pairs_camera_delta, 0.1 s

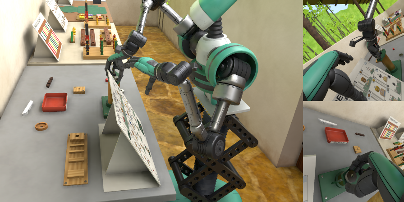R -166 -109 1328, -6 89 46, -83 -30 47, 36, tips 15 22 124, 24 72 125, 6 73 125, -10 40 66, -22 39 60. L -44 -82 1061, -46 48 75, 49 84 -23, 96, tips 15 12 123, 21 -106 124, 4 -106 125, -13 -107 122, -28 -104 102. Base. Camera 1536, 7 -89 -46

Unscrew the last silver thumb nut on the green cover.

R: position x=+0 y=+0 z=+0 rotation rx=+0.1 ry=-1.1 rz=-0.6 grip=-6 thumb thumb_x=+0 thumb_y=+4 thumb_z=+0 index index_x=+0 index_y=-4 index_z=+0 middle middle_x=+0 middle_y=-4 middle_z=+0 ring ring_x=+0 ring_y=+0 ring_z=+0 little little_x=+1 little_y=+0 little_z=+0 | L: position x=+0 y=+0 z=+0 | base forward=+0 left=+0 turn_left=+0.0
